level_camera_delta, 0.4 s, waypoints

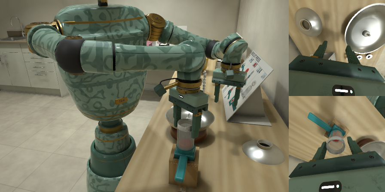R 110 333 531, -1 100 -1, -53 0 85, 65. L 305 346 738, 0 100 1, -82 -1 57, 60. Base. Camera 1318, -1 39 92, 100 4 0

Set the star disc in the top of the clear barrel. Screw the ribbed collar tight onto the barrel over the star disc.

R500473499500458500500 B500500500
